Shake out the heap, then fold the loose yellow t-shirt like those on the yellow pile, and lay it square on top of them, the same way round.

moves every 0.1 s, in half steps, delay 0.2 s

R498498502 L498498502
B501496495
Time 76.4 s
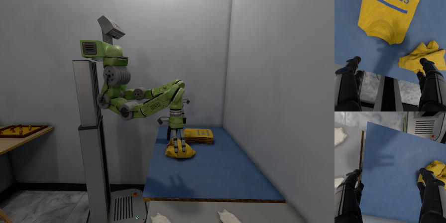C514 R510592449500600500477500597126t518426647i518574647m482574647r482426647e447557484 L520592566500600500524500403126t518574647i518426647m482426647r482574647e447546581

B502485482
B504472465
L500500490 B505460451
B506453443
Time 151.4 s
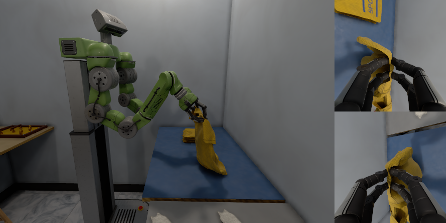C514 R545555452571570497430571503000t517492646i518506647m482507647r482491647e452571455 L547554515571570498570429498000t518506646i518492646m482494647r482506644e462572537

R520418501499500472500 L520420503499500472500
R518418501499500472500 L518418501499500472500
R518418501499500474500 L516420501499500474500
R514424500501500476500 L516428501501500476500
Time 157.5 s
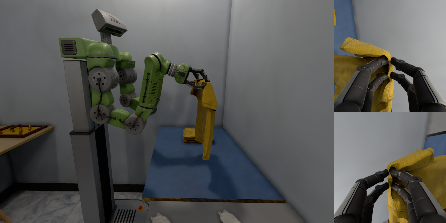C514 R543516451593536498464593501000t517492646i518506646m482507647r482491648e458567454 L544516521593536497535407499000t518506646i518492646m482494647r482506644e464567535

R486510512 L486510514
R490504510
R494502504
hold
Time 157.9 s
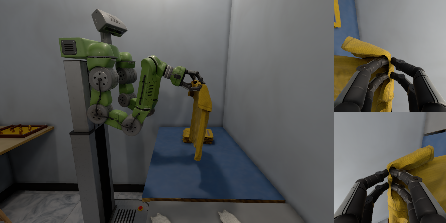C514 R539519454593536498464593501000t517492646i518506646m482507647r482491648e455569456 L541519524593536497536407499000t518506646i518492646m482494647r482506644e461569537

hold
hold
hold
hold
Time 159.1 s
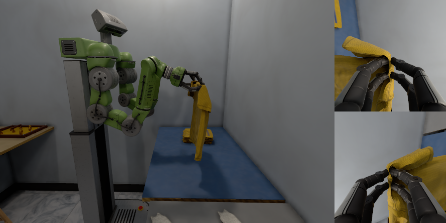C514 R539519454593536498464593501000t517492646i518506646m482507647r482491648e455569456 L541519524593536497536407499000t518506646i518492646m482494647r482506644e461569537

hold
hold
hold
hold
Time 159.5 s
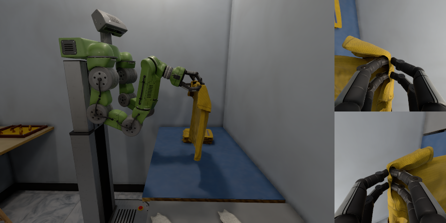C514 R539519454593536498464593501000t517492646i518506646m482507647r482491648e455569456 L541519524593536497536407499000t518506646i518492646m482494647r482506644e461569537

hold
B499500500
B494499500
B484497500
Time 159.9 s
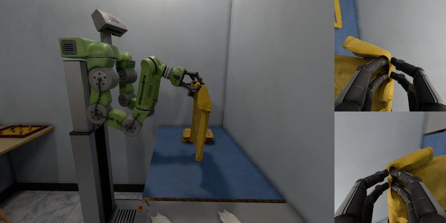C514 R539519454593536498464593501000t517492646i518506646m482507647r482491648e455569456 L541519524593536497536407499000t518506646i518492646m482494647r482506644e461569537

B472494500
B462492500
L482492497 B453490500
B445488500
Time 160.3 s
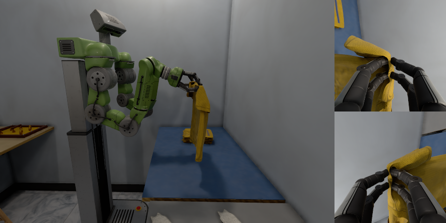C514 R533520453593537498463593501000t517492646i518506646m482507647r482491648e444569454 L535520523593536497536407499000t518506646i518492646m482494647r482506644e451569535

B439487500
B436486500
B434486500
B433486500
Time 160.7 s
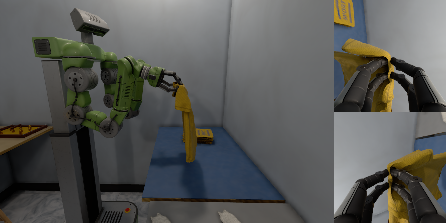C514 R507519448593536498464593501000t517492646i518506646m482507647r482491648e419569449 L509519518593536497536407499000t518506646i518492646m482494647r482506644e425569530

B435487500
B439487500
B444488500
B452490500
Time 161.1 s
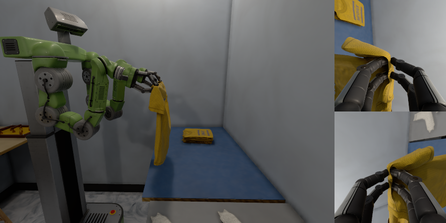C514 R478519443593536498464593501000t517492646i518506646m482507647r482491648e391569444 L480519513593536498536407499000t518506646i518492646m482494647r482506644e398569525

B460492500
B470494500
B481496500
B492498500
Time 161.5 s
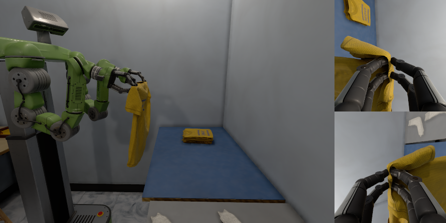C514 R458519439593536498464593501000t517492646i518506646m482507647r482491648e374569441 L460518509593535498535407499000t518506646i518492646m482494647r482506644e380569522

hold
hold
B500500500
hold
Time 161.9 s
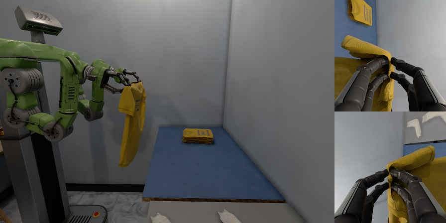C514 R456519439593536498464593501000t517492646i518506646m482507647r482491648e371569441 L457519509593536498536407499000t518506646i518492646m482494647r482506644e378569522

hold
hold
hold
hold
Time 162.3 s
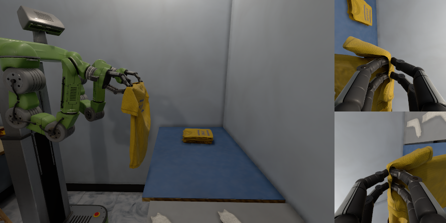C514 R456519439593536498464593501000t517492646i518506646m482507647r482491648e371569441 L457519509593536497536407499000t518506646i518492646m482494647r482506644e378569522

hold
hold
hold
hold
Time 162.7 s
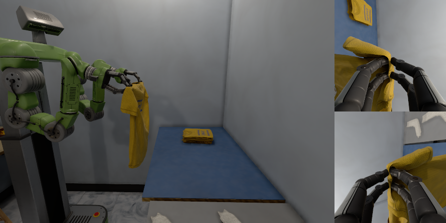C514 R456519439593536498464593501000t517492646i518506646m482507647r482491648e371569441 L458519509593536498536407499000t518506646i518492646m482494647r482506644e378569522

hold
hold
hold
hold
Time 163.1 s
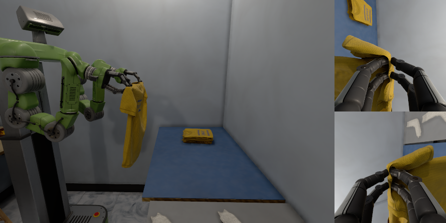C514 R456519439593536498464593501000t517492646i518506646m482507647r482491648e371569441 L457519509593536497536407499000t518506646i518492646m482494647r482506644e378569522

hold
hold
hold
hold
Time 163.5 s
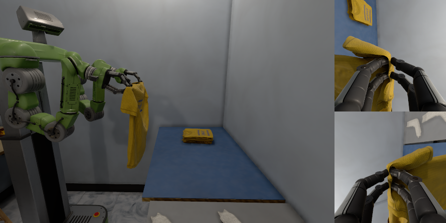C514 R456519439593536498464593501000t517492646i518506646m482507647r482491648e371569441 L458519509593536497536407499000t518506646i518492646m482494647r482506644e378569522

hold
hold
hold
hold
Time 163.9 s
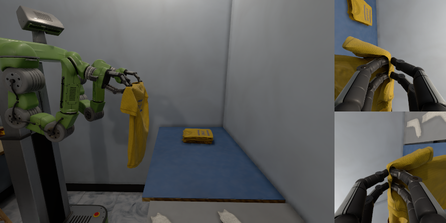C514 R456519439593536498464593501000t517492646i518506646m482507647r482491648e371569441 L458519509593536497536407499000t518506646i518492646m482494647r482506644e378569522

hold
hold
hold
hold
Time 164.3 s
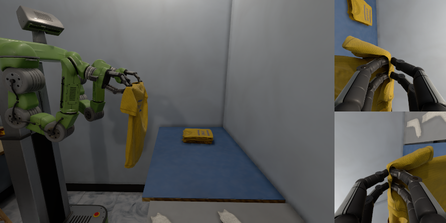C514 R456519439593536498464593501000t517492646i518506646m482507647r482491648e371569441 L458519509593536497536407499000t518506646i518492646m482494647r482506644e378569522

hold
hold
hold
hold
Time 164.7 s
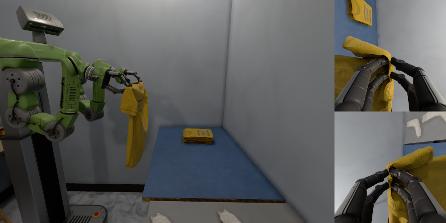C514 R456519439593536498464593501000t517492646i518506646m482507647r482491648e371569441 L458519509593536497536407499000t518506646i518492646m482494647r482506644e378569522

hold
R496508502500500502500 L496508502500500502500
R496520502500500506500 L496522504500500506500
R496536504500500512500 L498536506500500512500
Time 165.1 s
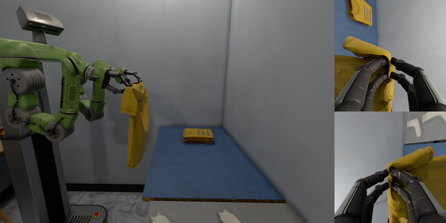C514 R456520439593537498463593501000t517492646i518506646m482507647r482491648e371569441 L458520509593536497536407499000t518506646i518492646m482494647r482506644e377570522

R498548506499500516500 L498548508501500516500
R498560508501500520500 L498560510501500520500
R496568508501502522500 L498566512501500524500
R496570508499502524500 L498572512501500524500
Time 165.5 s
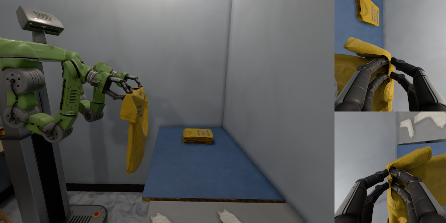C514 R455530440588547498453588501000t517492646i518506646m482507647r482491647e368570441 L457530510589546497546411498000t518506646i518492646m482494647r482506644e375572525

R496570508499500524500 L496572512499500524500
R496572508501500524500 L496572512499500524500
R498572508501500524500 L498570512501500524500
R498572510499500524500 L500572512501500526500
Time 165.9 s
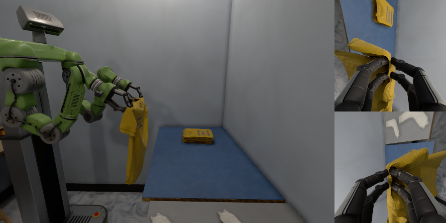C514 R455546441579561498439579502000t517492646i518505646m482507647r482491647e364572442 L457546512579561497561421498000t518506646i518492646m482494647r482506644e372574529

R498572510499500526500 L500572512501500526500
R498570510501502526500i500446441 L500572512501500526500
R498568510501502526500 L500570512501500526500
R500570510501500526500 L500570512501500528500
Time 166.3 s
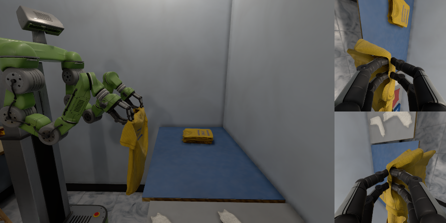C514 R454562443566575498425566502000t517492646i518505646m482507647r482491647e363573442 L457562515566575498575434497000t518506646i518492646m482494647r482506643e371576531

R502570512501500528500 L500570512501500528500
R502570512501500528500 L502570514501500526500
R504570514501500528500 L504572514501500526500
R504570514501500526500 L504570514501500528500
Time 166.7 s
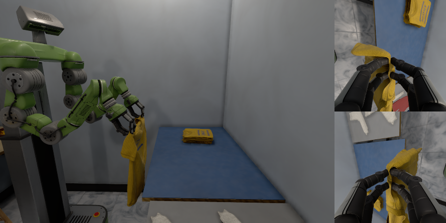C514 R455578446550587498413550503000t517492646i518505646m482507647r482491647e364573443 L457577517550587498587450497000t518506646i518492646m482494647r482506643e371576533

R504570514501500526500 L504568514501500526500
R504562512501500524500 L504562512499500524500
R504552512499500520500 L504554510499500520500
R502540510500500514500 L502540510501500516500
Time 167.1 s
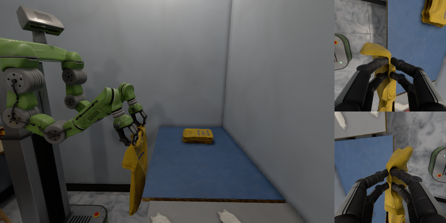C514 R455593449532595499405532503000t517492646i518505646m482507647r482491647e369572444 L458593520532595499595468497000t518506646i518492646m482494647r482506643e375576534

R500528506500500510500 L500528508502500510500
R498512502 L498512504
R496502502500500502500 L496502500500498502500
hold
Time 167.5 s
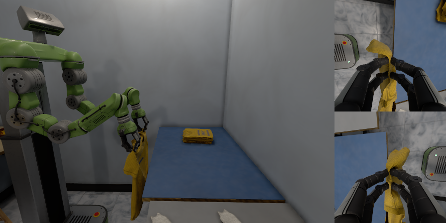C514 R456599450524597499403524503000t517491646i518505646m482507647r482491647e371572444 L458600522524597499597476497000t518506646i518492646m482494647r482506643e376576534

R498498500 L498498500500500500500
hold
hold
hold
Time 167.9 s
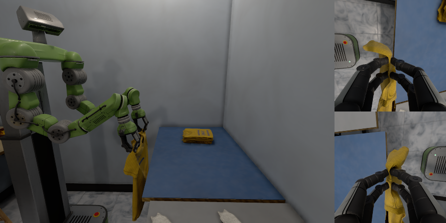C514 R456599450524597499403524503000t517491646i518505646m482507647r482491647e372572444 L458600522524597499597476497000t518506646i518492646m482494647r482506643e377576534

R498498498
hold
hold
hold
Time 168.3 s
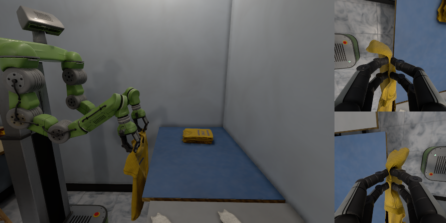C514 R456599450524597499403524503000t517491646i518505646m482507647r482491647e372572444 L458599522524597499597476497000t518506646i518492646m482494647r482506643e377576534

hold
hold
hold
hold
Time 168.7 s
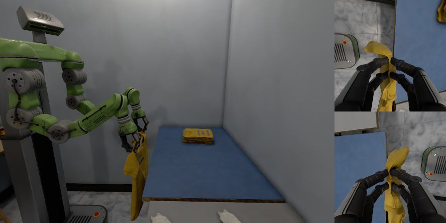C514 R456599450524597499403524503000t517491646i518505646m482507647r482491647e372572444 L458599522524597499597476497000t518506646i518492646m482494647r482506643e377576534

hold
hold
hold
hold
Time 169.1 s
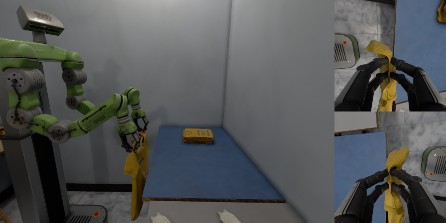C514 R456599450524597499403524503000t517491646i518505646m482507647r482491647e372572444 L458599522524597499597476497000t518506646i518492646m482494647r482506643e377576534

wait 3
R494498500 L494498500 B501500500
R490498500 L488498500 B504500500
R484498501 L484498501 B507500500
R482500501 L482500501 B509500500
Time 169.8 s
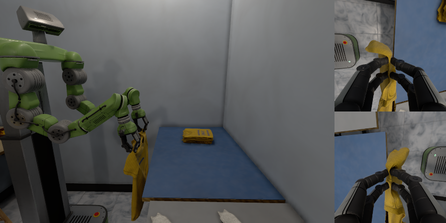C514 R456599450524597499403524503000t517491646i518505646m482507647r482491647e371572444 L458599521524597499597476497000t518506646i518492646m482494647r482506643e376576534

R478500499 L480502501 B511500500
R474500499 L474500501 B513500500
R470498501 L470498501 B514500500
R468498501 L468498501 B515500500
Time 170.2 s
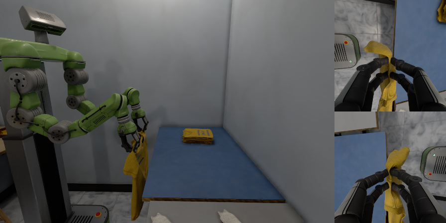C514 R456599450524597499403524503000t517491646i518505646m482507647r482491647e372573444 L458600522524597499597476497000t518506646i518492646m482494647r482506643e377577535

R466498501 L466500501 B515500500
R466500501 L466500501 B516500500
R468500501 L468500501 B516500500
R468500501 L468498501 B515500500
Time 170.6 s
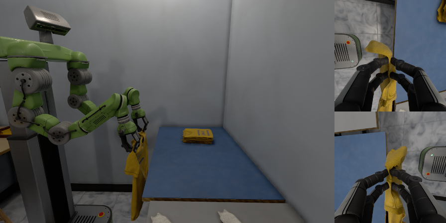C514 R455599450524597499403524503000t517491646i518505646m482507647r482491647e372574443 L458599521524597499597476497000t518506646i518492646m482494647r482506643e378578535

R472500501 L470498501 B514500500
R472498501 L472500501 B513500500
R476498501i500447443 L476500501 B511500500
R480498501 L482498501 B509500500
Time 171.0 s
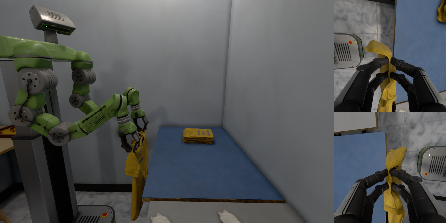C514 R456599450524597499403524503000t518491646i518504645m482507647r482491647e373575442 L458599521524597499597476497000t518506646i518492646m482494647r482506643e378579536

R484498499 L484498501 B507500500
R488500500 L488498502 B505500500
Ri500448444 L492500500
R496498500
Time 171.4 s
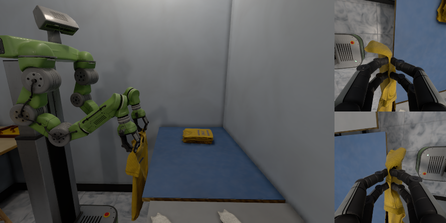C514 R456599450524597499403524503000t518491646i518503645m482507647r482491647e373575442 L458599522524597499597476497000t518506646i518492646m482494647r482506643e379579536

Ri500448445
hold
hold
hold
